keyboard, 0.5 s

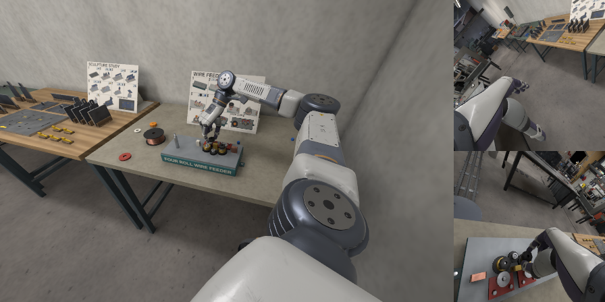R -62 388 553, 0 100 -1, -78 0 -63, 9, tips 15 31 124, 15 65 125, 6 45 63, -10 43 56, -22 42 51. L -591 -67 -114, 0 100 0, 81 0 -58, 96, tips 15 12 123, 21 -106 124, 4 -106 125, -13 -107 122, -28 -104 102. Base. Head -55 40. Camera 507, 0 64 77, 100 0 0

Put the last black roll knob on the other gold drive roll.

R> a18 f12 w7 x9
